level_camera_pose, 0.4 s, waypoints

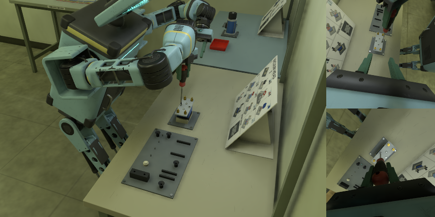R 90 623 1145, 0 100 1, 81 -1 58, 33. L 156 594 1299, -23 75 -62, -94 0 35, 46. Base. Camera 856, 0 57 82, 100 -1 0
R523656536500600501581499558033 L539648575477575438406500535046 B500500500

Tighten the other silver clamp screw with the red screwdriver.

R522657536500600502594501466001
